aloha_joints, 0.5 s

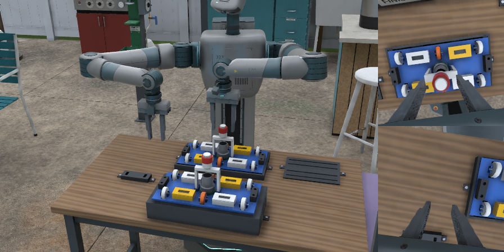R joints 97 66 -96 133 -88 88 79, 439 -319 117, 0 0 -100, 20 98 0, 48. L joints 101 13 -92 117 99 -85 93, 445 -34 168, 0 -1 -100, -18 -98 1, 70. Torso joints 654. Base. Camera 2129 25 994, -89 -11 -44, -10 99 -4
[1.763, 0.225, -1.605, 2.042, 1.735, -1.488, 1.631, 0.55, 1.685, 1.144, -1.679, 2.323, -1.541, 1.532, 1.373, 0.37, 0.654, 0.000, 0.000, 0.000]

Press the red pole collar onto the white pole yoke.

[1.803, 0.227, -1.565, 2.022, 1.797, -1.519, 1.614, 0.55, 1.685, 1.145, -1.680, 2.324, -1.542, 1.532, 1.372, 0.37, 0.654, 0.000, 0.000, 0.000]
